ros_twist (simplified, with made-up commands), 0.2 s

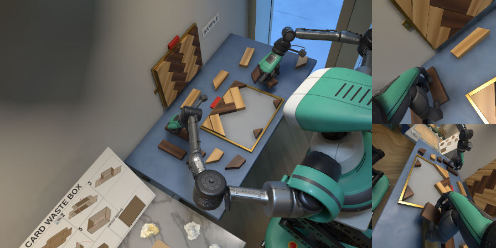R 463 -289 857, -1 0 -100, 35 94 0, 23, tips 17 21 107, 17 72 108, 6 45 62, -10 42 56, -22 41 51. L 659 118 834, -9 -1 -100, -100 0 9, 30, tips 16 -16 107, 16 -78 108, 6 -43 74, -10 -40 66, -21 -39 59. Base. Camera 62 665 1990, 43 -41 -81, -81 -57 -14

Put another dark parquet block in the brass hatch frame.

right_twist: {linear: {x: 0.052, y: 0.041, z: -0.002}, angular: {x: 0.00, y: 0.03, z: -1.32}}
right_gripper: {position: 0.008}
right_thumb: {thumb_x: 0.000, thumb_y: 0.000, thumb_z: 0.000}
right_index: {index_x: 0.000, index_y: 0.000, index_z: 0.000}
right_middle: {middle_x: 0.000, middle_y: 0.000, middle_z: 0.000}
right_ring: {ring_x: 0.000, ring_y: 0.000, ring_z: 0.000}
right_little: {little_x: 0.000, little_y: 0.000, little_z: 0.000}
left_twist: {linear: {x: 0.000, y: 0.000, z: 0.000}, angular: {x: 0.00, y: 0.00, z: 0.00}}
left_gripper: {position: 0.031}
left_thumb: {thumb_x: 0.000, thumb_y: 0.000, thumb_z: 0.000}
left_index: {index_x: 0.000, index_y: 0.000, index_z: 0.000}
left_middle: {middle_x: 0.000, middle_y: 0.000, middle_z: 0.000}
left_ring: {ring_x: 0.000, ring_y: 0.000, ring_z: 0.000}
left_little: {little_x: 0.000, little_y: 0.000, little_z: 0.000}
cmd_vel: {linear: {x: 0.000, y: 0.000}, angular: {z: 0.00}}
